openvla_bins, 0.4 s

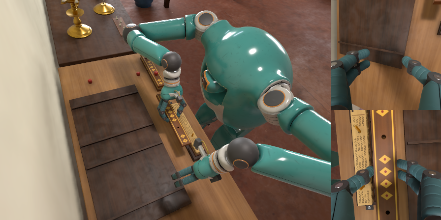R 28 25 869, 3 85 53, -91 24 -33, 37, tips 0 -28 145, 12 26 146, -12 26 146. L 64 211 660, -50 47 73, 78 -12 61, 58, tips 0 38 145, 12 -37 146, -12 -37 146. Base. Camera 793, 11 -59 -80

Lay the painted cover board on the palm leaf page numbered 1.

150 142 121 128 128 128 45 128 128 128 128 128 128 128 128 128 128 128 128 128 128 128 119 128 128 128 128 128 128 128 128 128 128 128 128
